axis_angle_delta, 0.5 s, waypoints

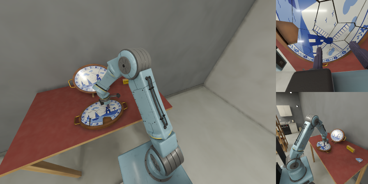R 499 191 58, 1 0 -100, 98 21 1, 66. Base. Camera 15 153 625, 66 -29 -69, -40 -92 0

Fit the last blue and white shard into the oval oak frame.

position: 6.5 -12.9 0.7; rotation: -0.01 0.00 -1.00 34.7
base: 0.0 0.0 0.0
